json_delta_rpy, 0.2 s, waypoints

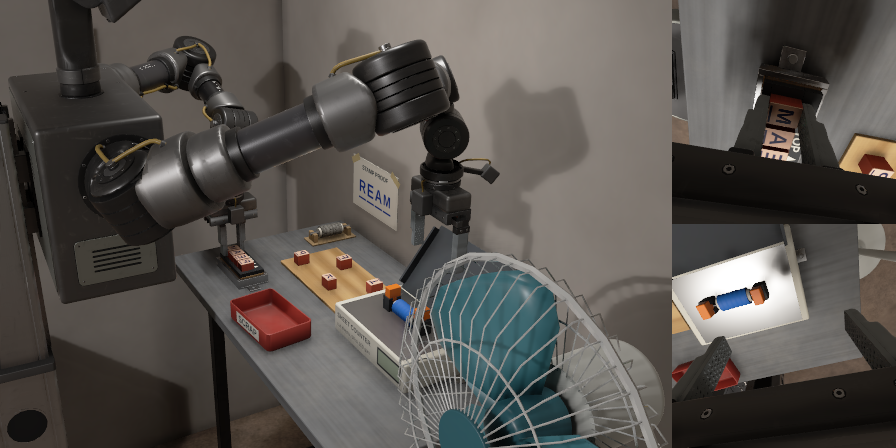R 550 -272 244, 0 0 -100, 0 -100 0, 110. L 374 282 49, 0 1 -100, 100 4 0, 29. Camera -128 -1255 816, 41 82 -40, 90 -44 0

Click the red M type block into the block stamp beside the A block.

{"right": {"position": {"x": 0.3, "y": 0.1, "z": 0.3}}, "left": {"position": {"x": 0.2, "y": 0.0, "z": -1.1}, "rotation": {"roll": -0.4, "pitch": 0.1, "yaw": 0.0}, "grip": 0.40}}
